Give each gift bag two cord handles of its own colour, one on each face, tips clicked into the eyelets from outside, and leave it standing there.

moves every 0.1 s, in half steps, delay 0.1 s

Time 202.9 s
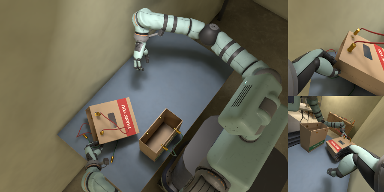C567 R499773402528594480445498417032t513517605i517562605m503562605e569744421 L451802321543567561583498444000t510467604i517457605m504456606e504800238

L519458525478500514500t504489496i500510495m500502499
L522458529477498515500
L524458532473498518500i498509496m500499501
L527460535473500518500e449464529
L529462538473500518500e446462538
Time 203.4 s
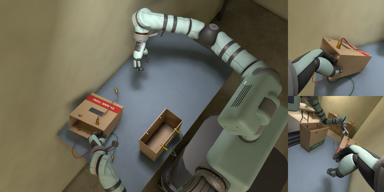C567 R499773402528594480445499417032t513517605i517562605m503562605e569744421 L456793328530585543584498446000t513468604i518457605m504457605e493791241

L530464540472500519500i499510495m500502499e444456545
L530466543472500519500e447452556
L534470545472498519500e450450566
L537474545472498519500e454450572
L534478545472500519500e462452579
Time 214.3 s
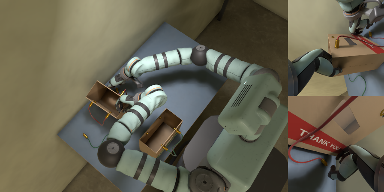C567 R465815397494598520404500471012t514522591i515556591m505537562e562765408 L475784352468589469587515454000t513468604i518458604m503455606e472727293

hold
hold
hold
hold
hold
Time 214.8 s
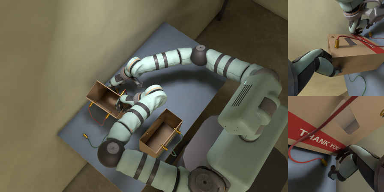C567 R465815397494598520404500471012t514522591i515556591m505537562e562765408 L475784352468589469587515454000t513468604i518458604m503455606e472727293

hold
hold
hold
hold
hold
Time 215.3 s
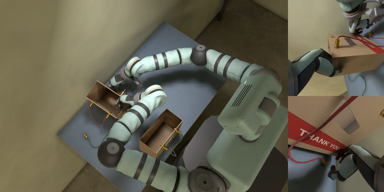C567 R465815397494598520404500471012t514522591i515556591m505537562e562765408 L475784352468589469587515454000t513468604i518458604m503455606e472727293

hold
hold
hold
hold
hold
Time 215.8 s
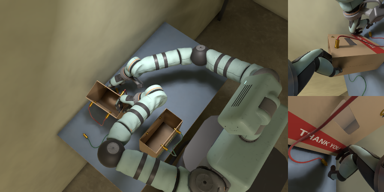C567 R465815397494598520404500471012t514522591i515556591m505537562e562765408 L475784352468589469587515454000t513468604i518458604m503455606e472727293

hold
hold
L503496500504498505500t505488496i499510495m500503499
L504488499507496510500t505487496i499511495
L502486493508496514500t504487495i498512494
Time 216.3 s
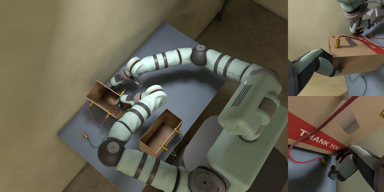C567 R465816397494598519404500471012t514522591i515556591m505537562e562765408 L475783352464589471587521456000t514469605i522460604m503455606e473725294

L499486486509496518500m501504498e510474510
L497488482508496517500e510466507
L495492481504496515500
L495496481500496510500t505486495i499510495
L494498482498498504500e502486496
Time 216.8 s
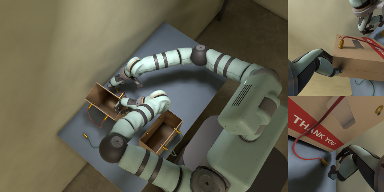C567 R465815397494598520404500471012t514522591i515556591m505537562e562764408 L473781348454585473585533460000t512468604i516459604m504454606e475718295

L492498483497500502500e503488498
L495498484497500502500t507486495i502507497e502488496
L496496485497500502500e500498497
L499494488497498502500i502509496
L500498493
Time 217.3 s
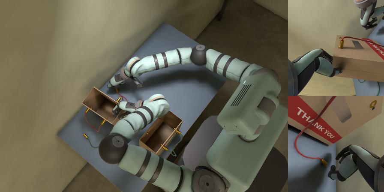C567 R465816397494598519404500471012t514522591i515556591m505537562e562765409 L471781344453583471585534459000t513468604i516458604m504454606e475715294

Li500511495
hold
hold
hold
hold
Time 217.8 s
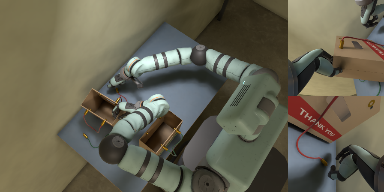C567 R465816397494598520404500471012t514522591i515556591m505537562e562765409 L471781344453583470585534459000t513468604i517459604m504454606e475714294

hold
hold
hold
hold
hold
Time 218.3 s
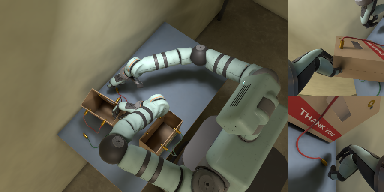C567 R465816397494598520404500471012t514522591i515556591m505537562e562765409 L471781344453583470585534459000t513468604i517459604m504454606e475714294

hold
hold
hold
hold
hold
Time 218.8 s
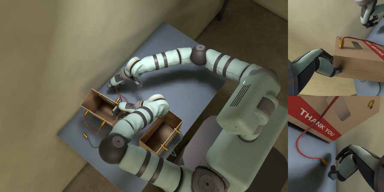C567 R465816397494598520404500471012t514522591i515556591m505537562e562765409 L471781344453583470585534459000t513468604i517458604m504454606e475714294

Li499511494
hold
hold
hold
hold
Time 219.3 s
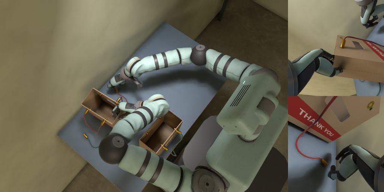C567 R465816397494598520404500471012t514522591i515556591m505537562e562765409 L471781344453583470585534459000t514469605i522460604m504454606e475714294

hold
hold
hold
hold
hold
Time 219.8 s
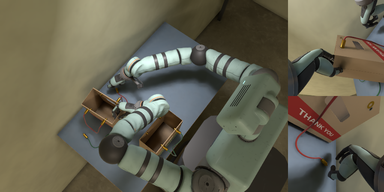C567 R465816397494598520404500471012t514522591i515556591m505537562e562765409 L471781344453583470585534459000t514469605i522460604m504454606e475714294

hold
hold
hold
hold
hold
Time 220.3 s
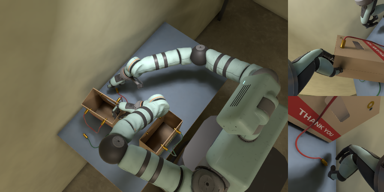C567 R465816397494598520404500471012t514522591i515556591m505537562e562765409 L471781344453583470585534459000t514469605i522460604m504454606e475714294

hold
hold
hold
hold
hold
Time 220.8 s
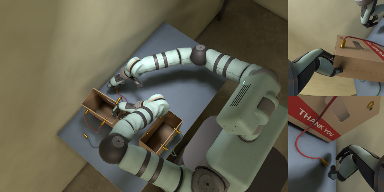C567 R465816397494598520404500471012t514522591i515556591m505537562e562765409 L471781344453583470585534459000t514469605i522460604m504454606e475714294

hold
hold
hold
hold
hold
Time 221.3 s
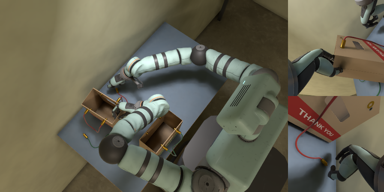C567 R465816397494598520404500471012t514522591i515556591m505537562e562765409 L471781344453583470585534459000t514469605i522460604m504454606e475714294

hold
hold
Lm500506497
hold
hold
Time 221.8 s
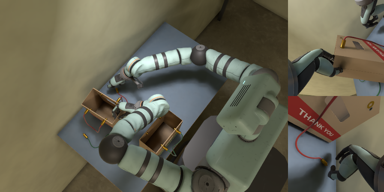C567 R465816397494598520404500471012t514522591i515556591m505537562e562765409 L471781344453583470585534459000t514469605i522460604m504454606e475714294

hold
hold
hold
hold
hold
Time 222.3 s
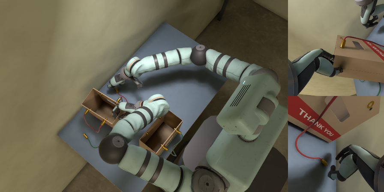C567 R465816397494598520404500471012t514522591i515556591m505537562e562765409 L471781344453583470585534459000t514469605i522460604m504454606e475714294

hold
hold
hold
hold
hold
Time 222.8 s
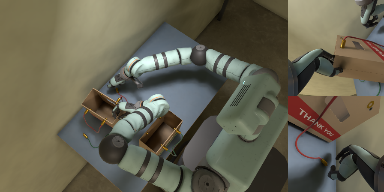C567 R465816397494598520404500471012t514522591i515556591m505537562e562765409 L471781344453583470585534459000t514469605i522460604m504454606e475714294

hold
hold
hold
hold
hold
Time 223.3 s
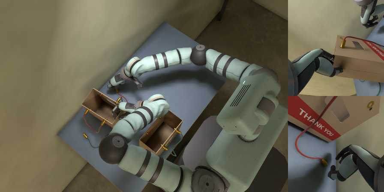C567 R465816397494598520404500471012t514522591i515556591m505537562e562765409 L471781344453583470585534459000t514469605i522460604m504454606e475714294

hold
hold
hold
hold
Lt505485494
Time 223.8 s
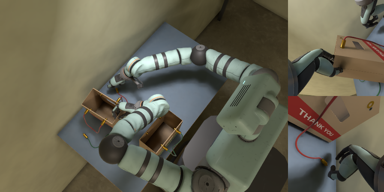C567 R465816397494598520404500471012t514522591i515556591m505537562e562765409 L471781344453583470585534459000t514469605i522460604m504454606e475714294

hold
hold
hold
hold
hold
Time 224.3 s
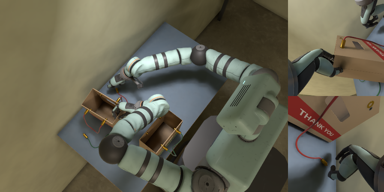C567 R465816397494598520404500471012t514522591i515556591m505537562e562765409 L471781344453583470585534459000t515469604i522460604m504455606e475714294

hold
hold
hold
hold
hold
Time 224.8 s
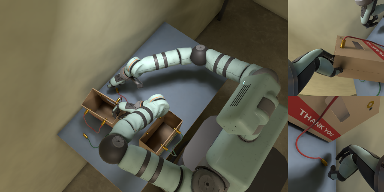C567 R465816397494598520404500471012t514522591i515556591m505537562e562765409 L471781344453583470585534459000t515469604i522460604m504455606e475714294

hold
hold
hold
hold
hold
hold
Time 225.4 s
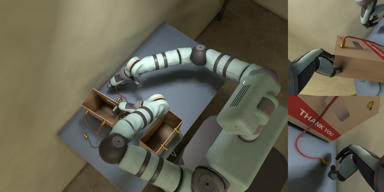C567 R465816397494598520404500471012t514522591i515556591m505537562e562765409 L471781344453583470585534459000t515469604i522460604m504455606e475714294

hold
hold
hold
hold
hold
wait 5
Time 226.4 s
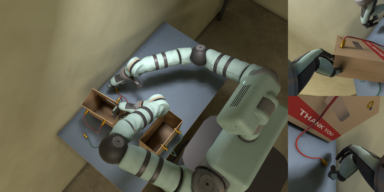C567 R465816397494598519404500471012t514522591i515556591m505537562e562765409 L471781344453583470585534459000t515469604i522460604m504455606e475714294

hold
hold
hold
hold
hold
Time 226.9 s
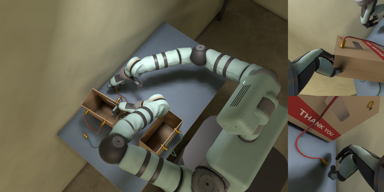C567 R465816397494598520404500471012t514522591i515556591m505537562e562765409 L471781344453583470585534459000t515469604i522460604m504455606e475714294

hold
hold
hold
hold
hold
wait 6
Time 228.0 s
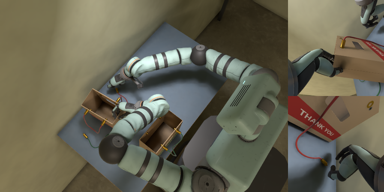C567 R465816397494598520404500471012t514522591i515556591m505537562e562765409 L471781344453583470585534459000t515469604i522460604m504455606e475714294

R502508496
R500522490e493506480
R501540484502498499500
R501550482
R502542489
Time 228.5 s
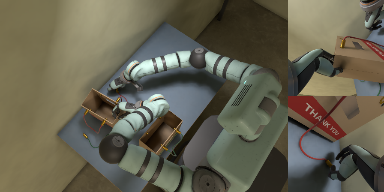C567 R465824394494598520405501470012t514522591i515556591m505537562e560768404 L471781344453583470585534459000t515469604i522460604m504455606e476714294

R501524494
R503512498
R503506498
hold
hold
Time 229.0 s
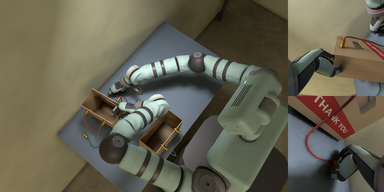C567 R465828393494598520405500470012t514523590i515556591m505537562e560770402 L471781344453583470585534459000t515469604i522460604m504455606e476714294

R503500500i500500501
Rt501503500i500498501
Rt501505500i500496501
hold
Ri500496501
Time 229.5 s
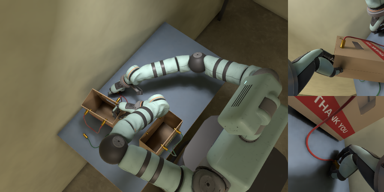C567 R464828393494598520405500470007t515526590i515554591m505537562e560770402 L471781344453583470585534459000t515469604i522460604m504455606e476714294

Ri500496501
Rt500501500i500496501
Rt500501500i500496501
Rt500498500i500500501
Rt500501499i500498499m500500499
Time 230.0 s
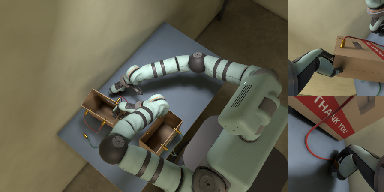C567 R464828393494598520405500470004t515527591i515550591m505537562e560770402 L471781344453583470585534459000t515469604i522460604m504455606e476714294

Rt501505497i501495497m500500497
Rt501508496i501493496
R503494500i501494497m500500497
R504486499t501508497i501493498m500500497
R508474501t501506498i501494498
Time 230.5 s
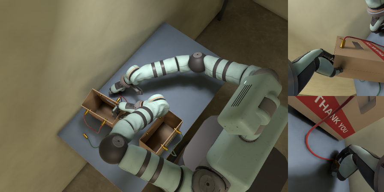C567 R465828393494598520405501470002t515529589i515548590m505537558e560770403 L471781344453583470585534459000t515469604i522460604m504455606e476714294

R513466500t500503499i500497499m500500497
R517464499t500502499i500498499
R519466498m500500498
R513478500m500500498
Rt501504499i501496499
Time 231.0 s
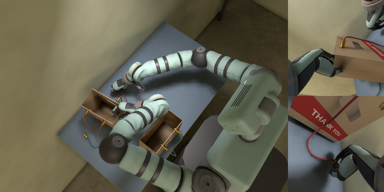C567 R468820394494598520405500470002t515528590i515549591m505537555e563768408 L471781344453583470585534459000t515469604i522460604m504455606e476714294

hold
hold
hold
hold
hold
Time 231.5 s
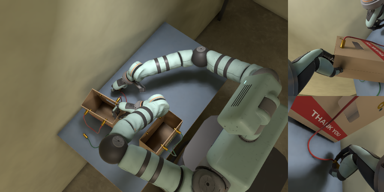C567 R468820394494598520405501470002t515528590i516548591m505537554e563767408 L471781344453583470585534459000t515469604i522460604m504455606e476714294

hold
hold
hold
hold
hold
